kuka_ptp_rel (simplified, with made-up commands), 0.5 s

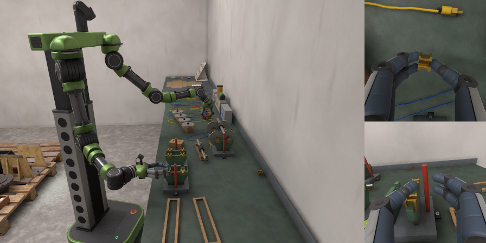R joints 37 7 79 90 -92 -6, 615 -346 990, 96 26 1, 26 -96 1, 24, tips 0 -21 145, 12 20 147, -12 20 147. L joints 32 38 58 6 -56 160, 660 586 925, -3 11 -99, 96 28 0, 15, tips 0 15 144, 12 -16 146, -12 -17 146. Torso joints 679. Base. Camera 956 -1307 1600, -24 91 -35, 97 25 -2

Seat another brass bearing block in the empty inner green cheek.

R: PTP_REL {A1 0.18, A2 -0.44, A3 2.12, A4 -1.36, A5 0.39, A6 0.89}
R: GRIP(24.9)
L: PTP_REL {A1 -0.30, A2 -1.43, A3 3.06, A4 0.13, A5 -0.63, A6 -0.15}
L: GRIP(0.0)
